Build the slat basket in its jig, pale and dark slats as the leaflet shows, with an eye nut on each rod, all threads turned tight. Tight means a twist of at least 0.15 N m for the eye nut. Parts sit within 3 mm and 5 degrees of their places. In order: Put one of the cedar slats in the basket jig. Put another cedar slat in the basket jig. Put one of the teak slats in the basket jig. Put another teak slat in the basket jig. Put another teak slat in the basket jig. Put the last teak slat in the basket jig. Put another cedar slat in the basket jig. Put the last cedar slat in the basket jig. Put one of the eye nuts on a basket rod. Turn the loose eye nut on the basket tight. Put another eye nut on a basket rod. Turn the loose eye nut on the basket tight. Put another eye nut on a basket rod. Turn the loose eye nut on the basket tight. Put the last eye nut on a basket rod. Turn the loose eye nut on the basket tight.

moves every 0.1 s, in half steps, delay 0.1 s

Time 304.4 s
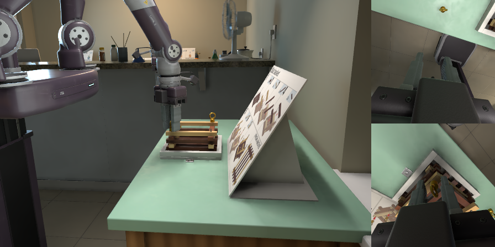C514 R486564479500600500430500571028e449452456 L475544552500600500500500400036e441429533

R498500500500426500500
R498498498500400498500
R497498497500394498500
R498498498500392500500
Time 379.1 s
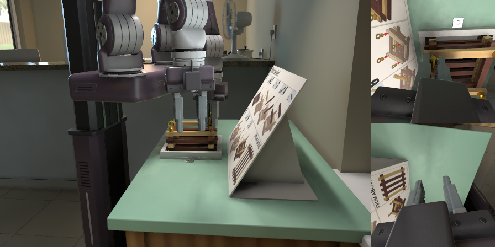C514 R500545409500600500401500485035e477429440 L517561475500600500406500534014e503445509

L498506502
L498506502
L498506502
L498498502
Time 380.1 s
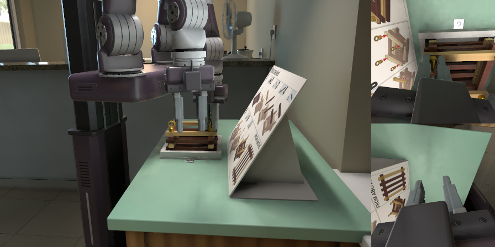C514 R500545409500600500401500485035e477429440 L517563475500600500406500534014e503445508

L498498502500582500500
L498498502500592500500
L498498502500594500500
L498498502500594500500
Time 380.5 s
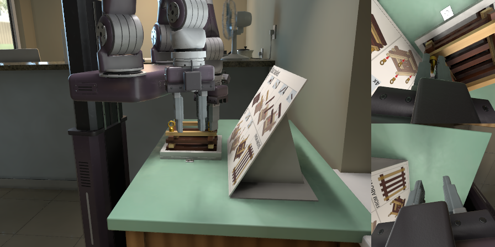C514 R500545409500600500401500485035e477429440 L517563475500600500440500580014e503445508

L498498502500594500500
L498498502500594500500
L498498502500594502500
L498498502500594502500
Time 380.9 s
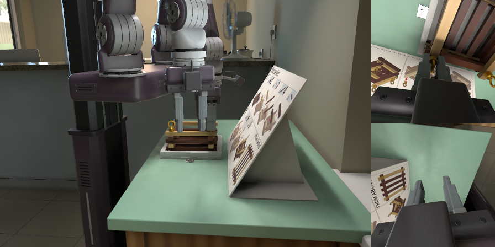C514 R500545409500600500401500485035e477429440 L517563475500600500518500598014e503445508

L499498504500592500500
L499498504500592500500
L498498502500588500500
L500498502500554500500
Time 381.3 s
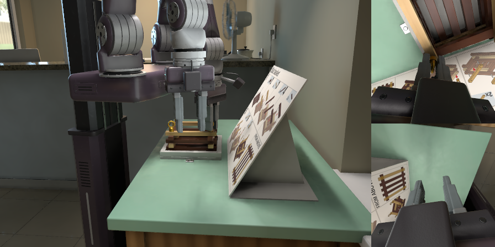C514 R500545409500600500401500485035e477429440 L517563475500600500577500564014e503445508

L500498502500518500500
hold
L498498502
L498498502500500500514
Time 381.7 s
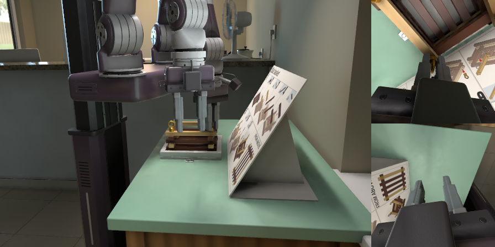C514 R500545409500600500401500485035e477429440 L517563475500600500582500557014e504445508

hold
hold
L498500502
L498500502500492500500
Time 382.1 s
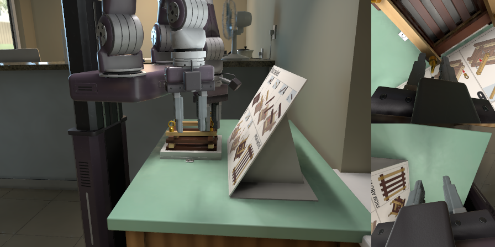C514 R500545409500600500401500485035e477429440 L517563475500600500582500557028e504445508

L498498502500454498500
L500498502500412498500
L498500502498396500500
L498500502498392500500
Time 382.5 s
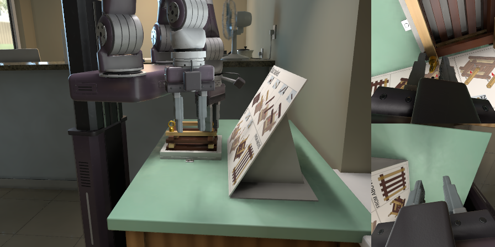C514 R500545409500600500401500485035e477429440 L517563475500600499540500592028e504445508

L500498502500392500500
L498498502500392500500
L498498502500392500500
L498498502500392500500
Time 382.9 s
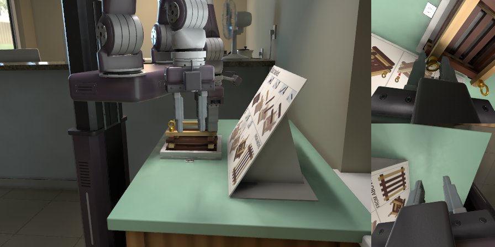C514 R500545409500600500401500485035e477429440 L517563475500600499468501595028e504445508

L498498502500392500500
L498498502500392500500
L498500502500394500500
L498500502500394500500
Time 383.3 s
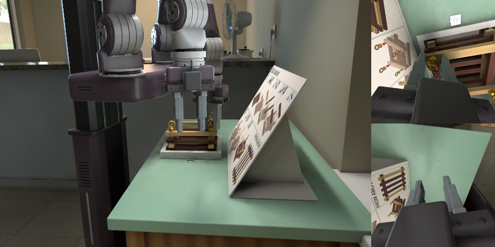C514 R500545409500600500401500485035e477429440 L517563475500600499405500530028e504445508

L498498502500392500500
L500498502500390500500
L500498502500392500500
L498498502500394500500
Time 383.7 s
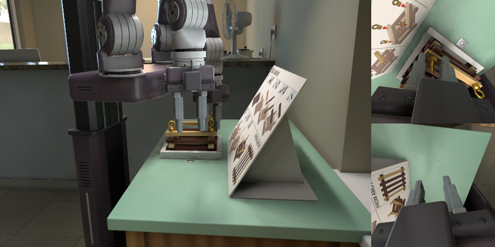C514 R500545409500600500401500485035e477429440 L517563475500600500414500449028e504445508

L498498502500394500500
L498498502500392500500
L498500502500392498500
L498500502500392498500
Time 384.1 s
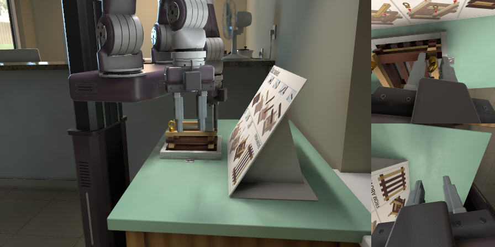C514 R500545409500600500401500485035e477429440 L517563475500600500480500402028e503445508

L498498502498392500500
L500498502498392500500
L500498502500392500500
L498498502500392500500
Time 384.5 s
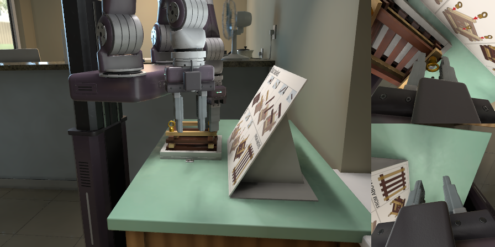C514 R500545409500600500401500485035e477429440 L518563475500600500559500419028e504445508

L498498502500392498500
L498498502500392498500
L498498502500394500500
L498500502498400500500
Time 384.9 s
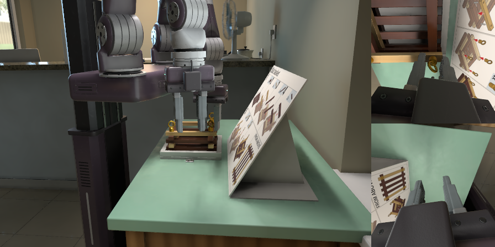C514 R500545409500600500401500485035e477429440 L517563475500600500599500489028e504445508

L498500502500438498500
hold
L498498502500498500500
hold
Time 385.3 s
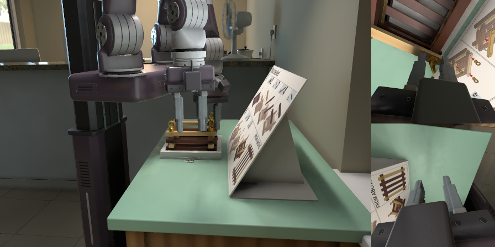C514 R500545409500600500401500485035e477429440 L517563475500600500599500517028e503445508

L500498502
L500498502500500500472
hold
hold
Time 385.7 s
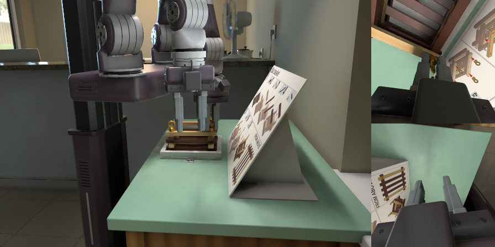C514 R500545409500600500401500485035e477429440 L517563475500600500599500517014e504445508

hold
L498498502498508500500
L498498502500548500500
L498498502500588500500
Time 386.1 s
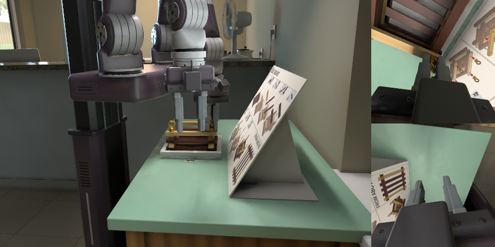C514 R500545409500600500401500485035e477429440 L517563475500600500600500501014e504445508

L498498502500604500500
L498498502500606500500
L498498502500608500500
L498498502500610500500
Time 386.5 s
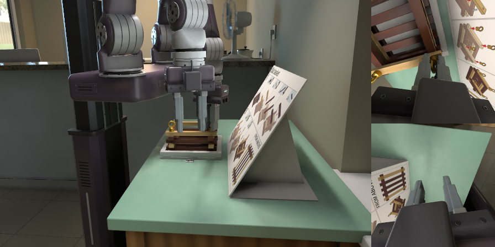C514 R500545409500600500401500485035e477429440 L517563475500600500569499428014e503445508

L498498502500608500500
L498498502500608500500
L498498502500608500500
L498498502500608500500
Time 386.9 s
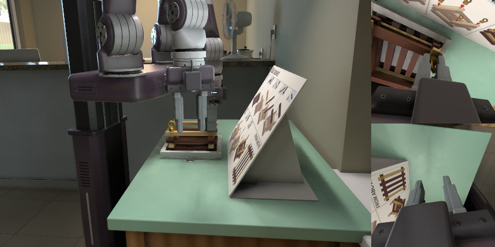C514 R500545409500600500401500485035e477429440 L517563475500600499493499400014e503445508

L498498502500608500500
L498498502502608500500
L498498502502608500500
L500498502500608500500
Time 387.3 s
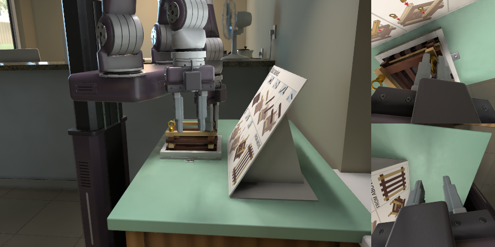C514 R500545409500600500401500485035e477429440 L517563475500600499421500438014e503445508

L500498502500608500500
L498498502500608500500
L498498502500608500500
L498498502500608500500
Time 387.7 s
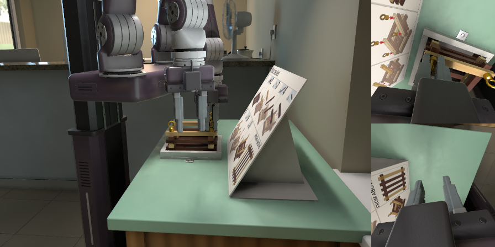C514 R500545409500600500401500485035e477429440 L517563475500600499401500517014e504445508

L498498502500606500500
L498498502500608500500
L498498502500608500500
L498498502502608500500
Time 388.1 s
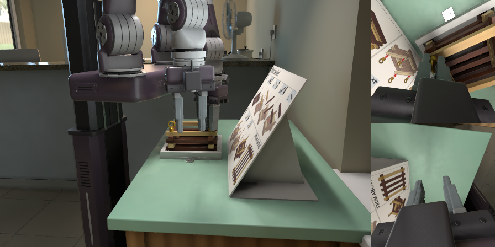C514 R500545409500600500401500485035e477429440 L517563475500600499446501584014e504445508

L498498502502608500500
L498498502500608500500
L499498504500608500500
L499498504500608500500
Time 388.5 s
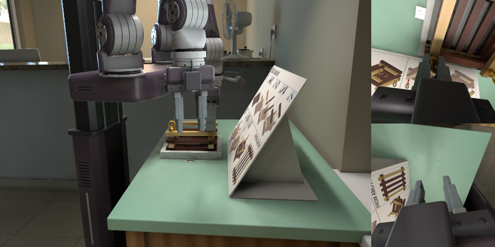C514 R500545409500600500401500485035e477429440 L517563475500600500526500596014e503445508

L498498502500608500500
L498498502500600500500
L498498502500562500500
hold
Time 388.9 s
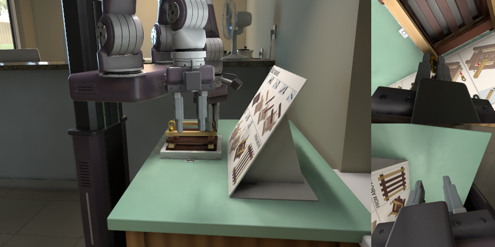C514 R500545409500600500401500485035e477429440 L517563475500600500579500561014e503445508

hold
L498498502500500500500
hold
L498498502500500500515
hold
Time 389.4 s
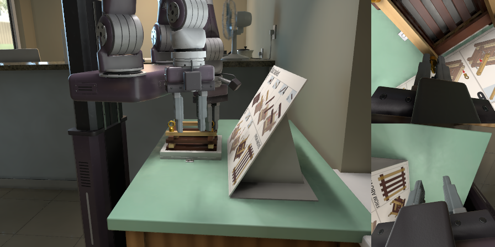C514 R500545409500600500401500485035e477429440 L517563475500600500582500558029e503445508

hold
hold
L500500502500492500500
L500500502500454500500
L498498502500414500500
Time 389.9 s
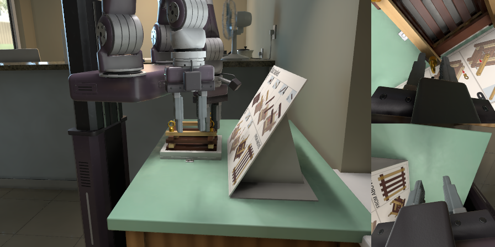C514 R500545409500600500401500485035e477429440 L517563475500600500580500559029e504445508

L498498502500396500500
L498498502500392500500
L498498502500392498500
L498498502500392498500
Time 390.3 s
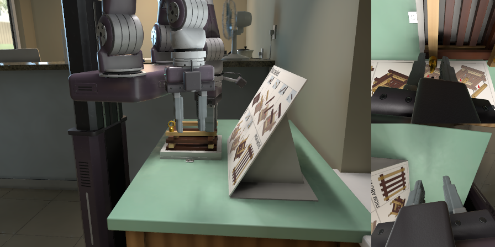C514 R500545409500600500401500485035e477429440 L517563475500600500509500600029e504445508

L498498502500392500500
L498498502500392500500
L500500502500392500500
L498500502500392500500
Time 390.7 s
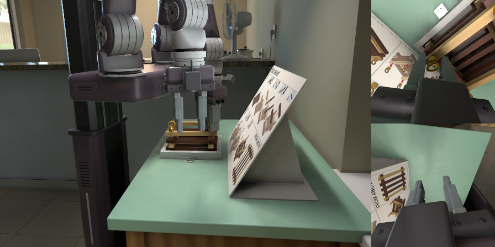C514 R500545409500600500401500485035e477429440 L517563475500600500440500580029e503445508

L499498504500392500500
L498498502500392498500
L498498502500392498500
L498498502498392500500
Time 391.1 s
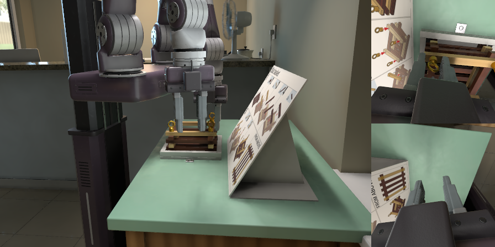C514 R500545409500600500401500485035e477429440 L517563475501600500400501499029e503445508

L498498502498394500500
L500500502500392500500
L498500502500392500500
L498498502500392500500
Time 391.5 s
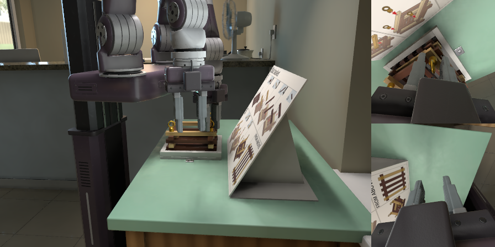C514 R500545409500600500401500485035e477429440 L517563475500600500434500425029e503446508

L498498502500392500500
L498498502498392500500
L498498502498392500500
L500498502500392500500
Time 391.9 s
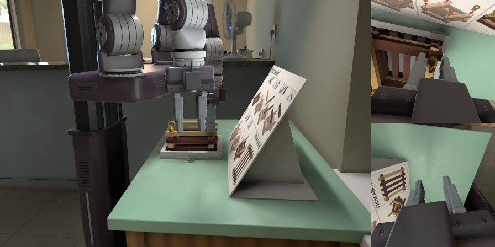C514 R500545409500600500401500485035e477429440 L517563475500600499511499401029e504445508

L500500502500392500500
L498500502500392498500
L498498502500392498500
L498498502500392500500
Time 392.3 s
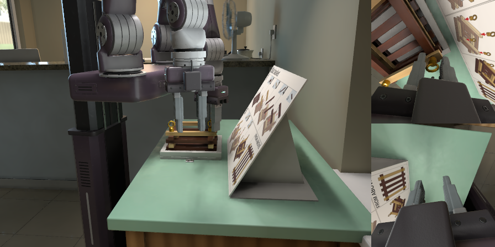C514 R500545409500600500401500485035e477429440 L517563475500600500581500441029e503446508

L498498502500392500500
L498498502500400498500
L498498502500440498500
L498498502500480500500
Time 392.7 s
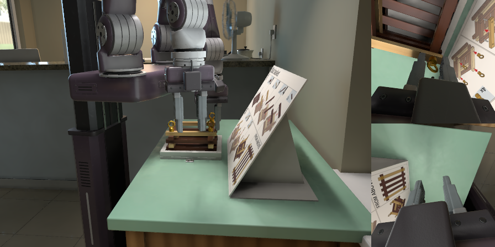C514 R500545409500600500401500485035e477429440 L517563475500600500599500514029e503445508

hold
hold
L500500502498502500472
hold
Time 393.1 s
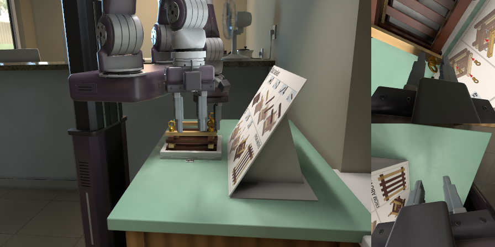C514 R500545409500600500401500485035e477429440 L517563475500600500599500517029e504446508

L498498502500500500500
hold
L498498502500508500500
L498498502500546500500
